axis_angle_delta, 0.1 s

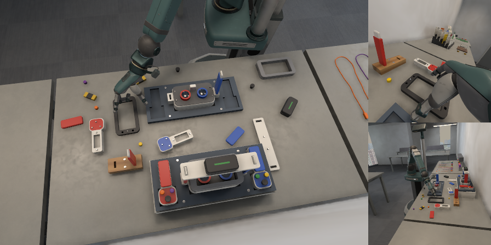R 432 524 63, -12 45 -88, 93 37 6, 72, tips 15 -12 123, 15 106 124, 6 44 74. Base. Camera 233 902 826, -1 -39 -92, -100 -5 3

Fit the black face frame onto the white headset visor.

position: 2.4 0.8 -1.5; rotation: 0.48 0.46 -0.75 8.3; gripper: 7.2; thumb: 0.0 0.0 0.0; index: 0.0 0.0 0.0; middle: 0.0 0.0 0.0
base: 0.0 0.0 0.0
